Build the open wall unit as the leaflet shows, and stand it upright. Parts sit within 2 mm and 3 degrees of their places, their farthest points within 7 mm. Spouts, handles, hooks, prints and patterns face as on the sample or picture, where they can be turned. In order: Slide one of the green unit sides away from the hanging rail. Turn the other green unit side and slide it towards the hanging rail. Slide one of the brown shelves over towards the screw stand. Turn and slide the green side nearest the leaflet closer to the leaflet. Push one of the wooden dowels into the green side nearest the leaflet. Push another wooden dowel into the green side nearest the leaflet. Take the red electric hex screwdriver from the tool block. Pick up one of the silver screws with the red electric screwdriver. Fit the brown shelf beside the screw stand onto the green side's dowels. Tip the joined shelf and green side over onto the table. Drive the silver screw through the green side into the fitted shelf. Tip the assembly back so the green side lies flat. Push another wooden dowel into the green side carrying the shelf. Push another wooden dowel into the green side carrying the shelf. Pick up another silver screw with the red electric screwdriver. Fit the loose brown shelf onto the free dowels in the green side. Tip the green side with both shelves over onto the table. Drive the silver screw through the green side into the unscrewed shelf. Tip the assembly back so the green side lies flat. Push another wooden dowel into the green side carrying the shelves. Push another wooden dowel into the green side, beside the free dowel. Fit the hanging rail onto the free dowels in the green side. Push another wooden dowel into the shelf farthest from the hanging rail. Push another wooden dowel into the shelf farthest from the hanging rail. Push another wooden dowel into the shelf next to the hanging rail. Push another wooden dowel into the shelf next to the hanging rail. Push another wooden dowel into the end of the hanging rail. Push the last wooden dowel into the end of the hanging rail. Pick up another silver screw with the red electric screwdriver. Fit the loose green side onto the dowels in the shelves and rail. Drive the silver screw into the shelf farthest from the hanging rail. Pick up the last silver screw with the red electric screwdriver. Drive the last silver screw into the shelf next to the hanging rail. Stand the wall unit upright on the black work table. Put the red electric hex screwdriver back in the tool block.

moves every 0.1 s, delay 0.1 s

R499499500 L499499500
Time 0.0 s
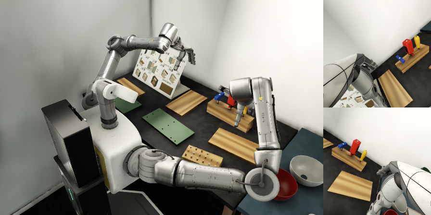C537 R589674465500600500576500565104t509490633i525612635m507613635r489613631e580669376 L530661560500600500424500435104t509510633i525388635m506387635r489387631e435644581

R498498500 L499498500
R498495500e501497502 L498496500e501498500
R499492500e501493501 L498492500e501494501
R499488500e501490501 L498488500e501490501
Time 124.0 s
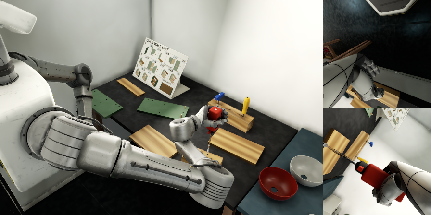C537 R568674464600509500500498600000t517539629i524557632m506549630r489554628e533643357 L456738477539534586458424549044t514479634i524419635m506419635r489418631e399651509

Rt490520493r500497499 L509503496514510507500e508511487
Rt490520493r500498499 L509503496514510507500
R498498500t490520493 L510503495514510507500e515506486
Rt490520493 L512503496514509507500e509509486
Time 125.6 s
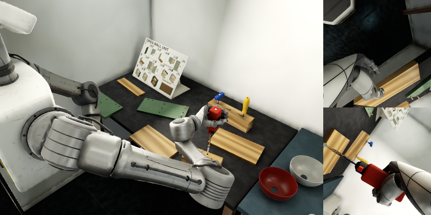C537 R568674464600509500500498600000t517539629i524557632m506549630r490553627e533643357 L472741472569501572500400501044t514479634i524419635m506419635r489418631e409663492

Rt490520493
Rt490520493
Rt490520493 L499499501t500499500i500502500m500501500r500502500
Rt490520493 L502499504t501496500i500505500m500505500r500505500
Rt490520493 L506499508500501500500r500505500
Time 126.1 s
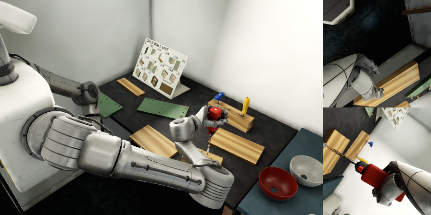C537 R568674464600509500500498600000t517539629i524557632m506549630r490553627e533643357 L472741472569500572500400500043t514479634i524420635m506420635r489420631e409663492

Rt490520493 L510499512t501496500i500505500m500505500r500505500
Rt490520493 L514499516500501500500t500497500
Rt490520493 L514499517t500497500
Rt490520493r500499500 L512499515500501500500t500498500i500502500
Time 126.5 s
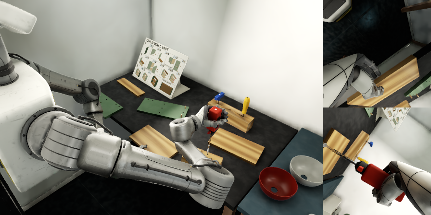C537 R568674464600509501500498600000t517539629i524557632m506549630r490553627e533643357 L478741478570500572501400500032t515474634i524426635m506426635r489425631e410660494

Rt490520493 L509499512t500497500i500503500m500501500
Rt490520493m500499500 L507499508499501500500t500499500i501500500
Rt490520493 L504499505
Rt490520493r500498499 L502499504i500498500
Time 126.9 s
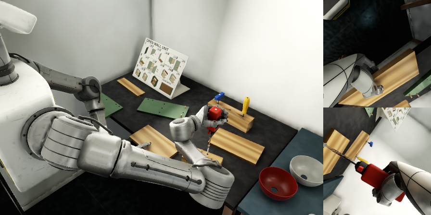C537 R568674464600509501500498600000t517539629i524557632m506549630r490554628e533643357 L482741483571501571501400500029t515472634i525428635m506427635r489426631e411658495

Rt490520493i499490496r500497499
Rt490520493 L500499501
Rt490520494i499491497r500498499 L499499500
Rt490520493i498492498
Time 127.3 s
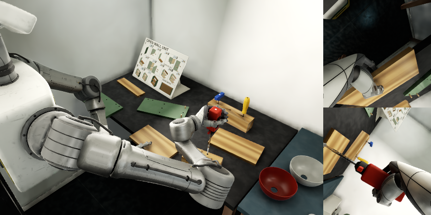C537 R568674464600509501500498600000t517539629i525556631m506549630r490554628e533643357 L483741484571501571501400500029t515472634i525426635m506427635r489426631e411658496

Rt490520493i498493498m500499499
Rt490521493i498491497r500499500
Rt490520493i498489496 Lt500498500i500504500m500503500r500504500
Rt490520493m500499499 Lt501496500i500505500m500504500r500505500
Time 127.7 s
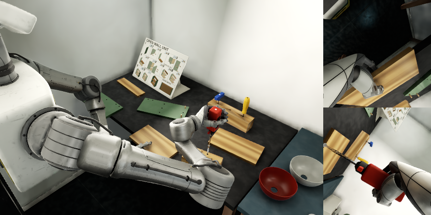C537 R568674464600509500500498600000t517539629i524558632m506548630r490554628e533643357 L483741483571501571501400500029t515472634i525426635m506427635r489426631e411658496

Rt490520493 Li500505500m500505500r500505500
Rt490520493m500498499 Lt500497500i500505500m500505500r500505500
Rt490520493m500500501 Lt500497500i500505500m500505500r500505500
Rt490520494 Li500505500m500505500r500505500
